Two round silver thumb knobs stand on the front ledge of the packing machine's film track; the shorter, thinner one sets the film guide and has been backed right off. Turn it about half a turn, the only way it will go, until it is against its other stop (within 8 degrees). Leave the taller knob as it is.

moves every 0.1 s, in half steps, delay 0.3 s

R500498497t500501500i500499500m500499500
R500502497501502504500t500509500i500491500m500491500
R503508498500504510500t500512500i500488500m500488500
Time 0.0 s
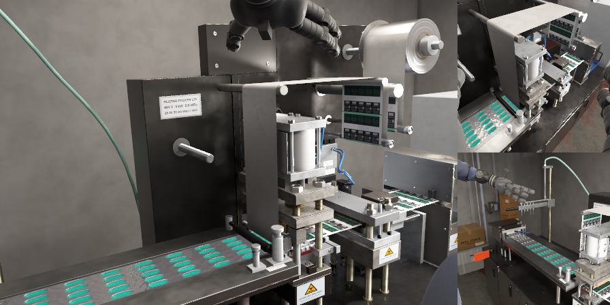C512 R524487433527535590595503470152t500408677i515590678m485590678e599431322

R510518500500506520500t500511499i500489499m500489499e511498502
R514530502500510533500t500508499i500490499m500490499e519494498
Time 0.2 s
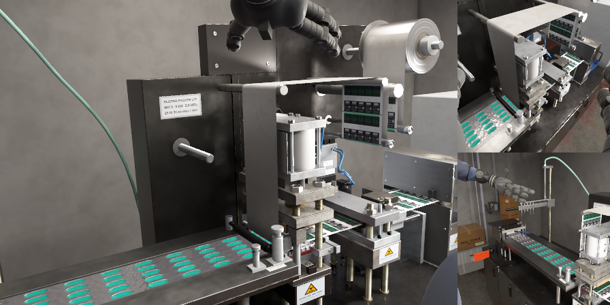C512 R524487433527535590595505469152t500411677i515587679m485587679e599431322

R517542502498516544500t500507500i500489500m500489500e519494498
R520554507497522552500t500506500i500488500m500488500e526498515
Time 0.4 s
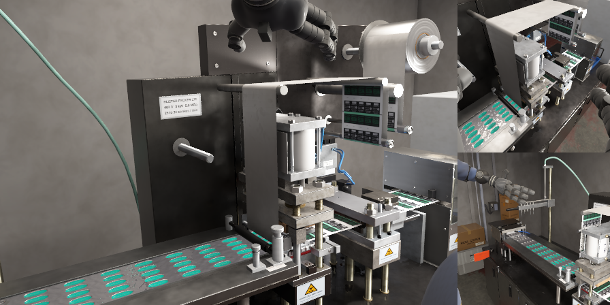C512 R524488433527536589594508468139t500418677i515580679m485580679e599431322

R517562512497526560500t500506500i500488500m500488500e536506545
R513566518496530565500t500507500i500488500m500488500e543514570
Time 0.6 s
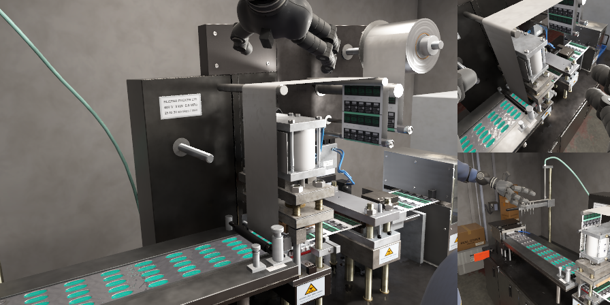C512 R527494434526541587589526462125t500424677i515572678m485572678e602430322

R510570520495532566500t500508500i500488500m500488500e540520580
R504572522494536565500t500508500i500488500m500488500e527514552
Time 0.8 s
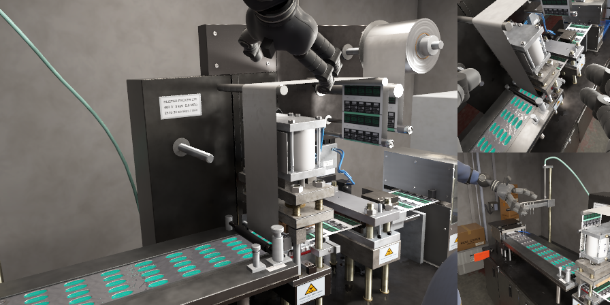C512 R529501435524547585577544454114t500428677i515564678m485564678e605431326

R501570522494538562500t500509500i500488500m500488500e518516547
R497568520494540562500t500509500i500488500m500488500e524526569
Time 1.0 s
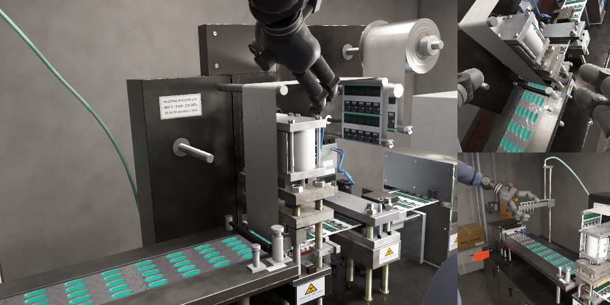C512 R530509438521554581558560445102t500433677i515557678m485557678e610433334

R495568526493542560500t500510500i500488500m500488500e528536587
R494570532492544559500t500510500i500495500m500495500
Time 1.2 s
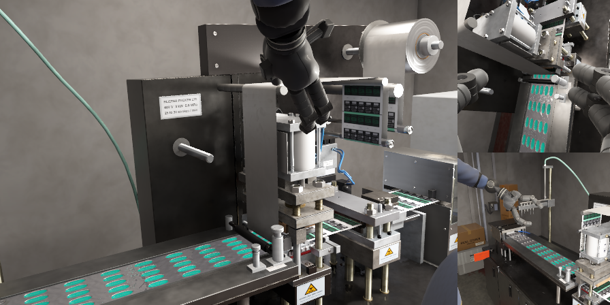C512 R530517440519560578534570437090t500438677i515550678m485550678e611434339

R491570532492546556500t500510500i500495500m500495500e512534566
R488568531492548556500t500512500e504528549
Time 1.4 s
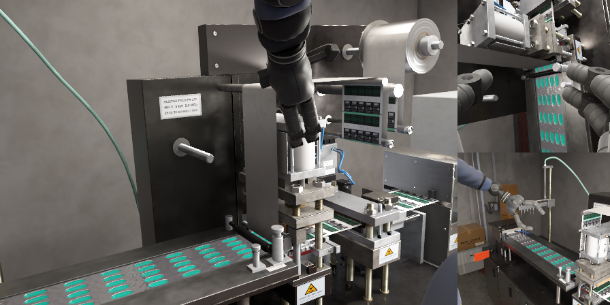C512 R530525443516566573507574433077t500444677i515543678m485543678e614438348

R485564526492550553500t500501500i500499500m500499500e510538563
R486564528491552552500t500507499i500493499m500493499e516552581
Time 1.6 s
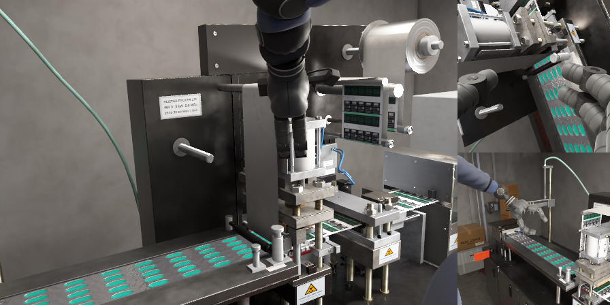C512 R529533447514571569480570432068t500450677i515540678m485540678e616442355

R485568534490554550500t500504500i500499500m500499500e516558585
R485568536490554550500t500505500e515562584
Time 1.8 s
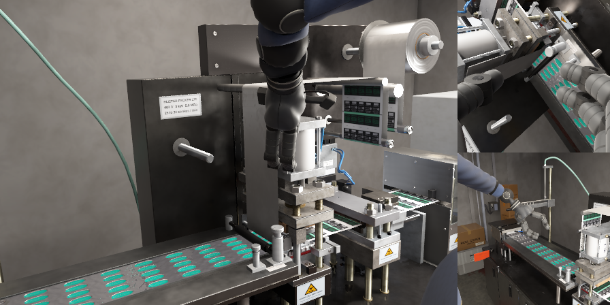C512 R527540450511576564453561436061t500455677i515539678m485539678e616445361

R484566532490554547500t500504500i500499500m500499500e510558570
R483566530491558544500t500502500i500502500m500502500e499544548
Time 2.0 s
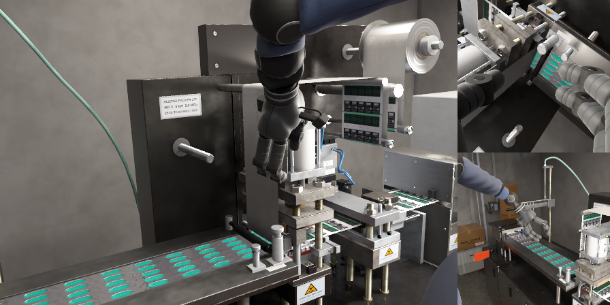C512 R526548454509580559431548446056t500458676i515536678m485536678e618451370

R483564530490558543500t500501500e494548549
R483562530490558540500i500502500m500502500e504562562
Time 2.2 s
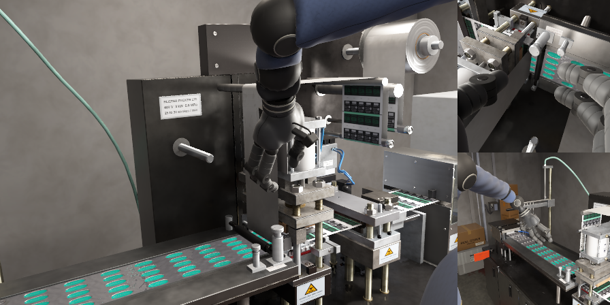C512 R524556458506583555414532461055t500460677i515537678m485537678e619457378

R485564534489558538500e507572570
R487564532489558536500e506572565
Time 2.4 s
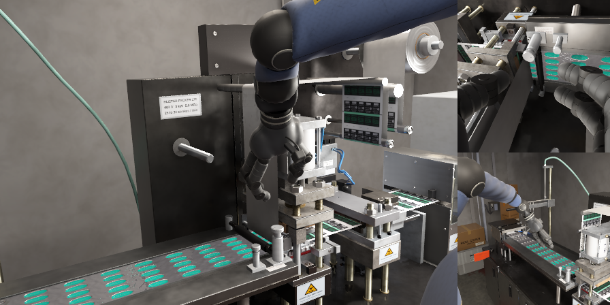C512 R522563462504586550403517480054t500461677i515537678m485537678e618462382

R487560530491556532500e506570558
R488554524492552529500e504566549
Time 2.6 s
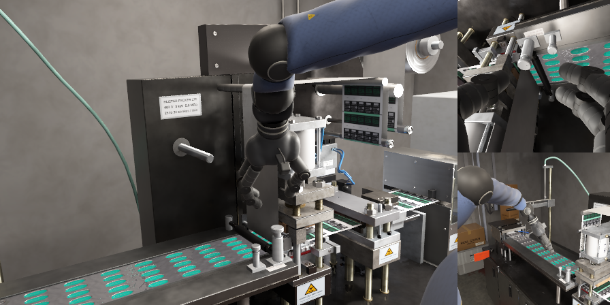C512 R521570465502589546400502502055t500461677i515538678m485538678e618469389

R490548520494548525500
R492544516496542521500
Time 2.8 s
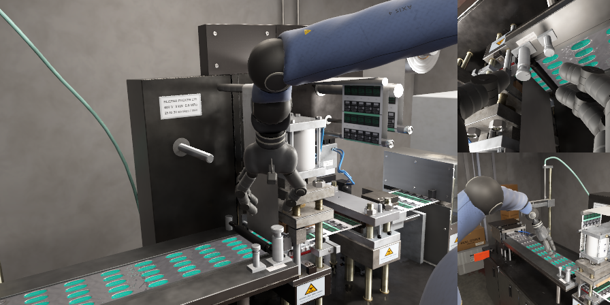C512 R519577469501591542403490523055t500461677i515538678m485538678e618477396

R494538515496536518500
R497532512496530515500
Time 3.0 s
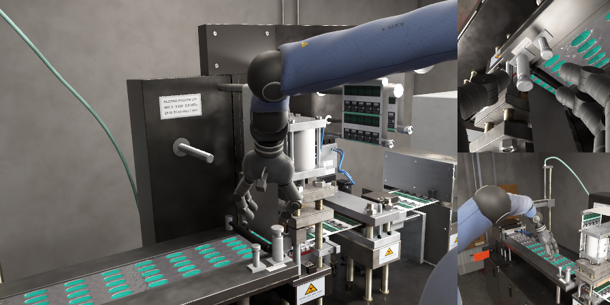C512 R518583472500592540410482541055t500461677i515538678m485538678e618483400

R499520508498520511500
R500512503499514506500
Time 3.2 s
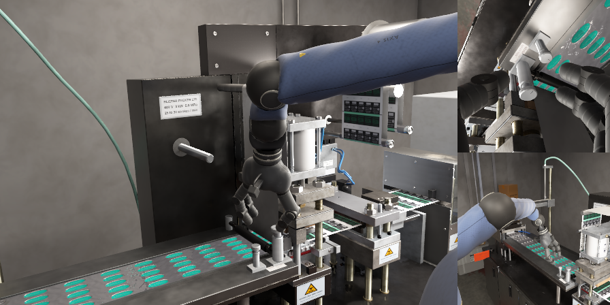C512 R517587474499592538419477553055t500461677i515538678m485538678e619488403

R500504500
R499500498501502502500
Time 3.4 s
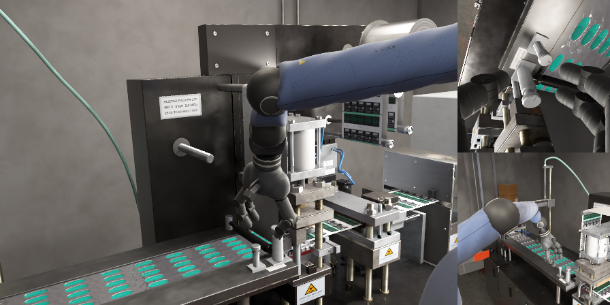C512 R517590475498593537424474560055t500461677i515538678m485538678e619492405

hold
hold
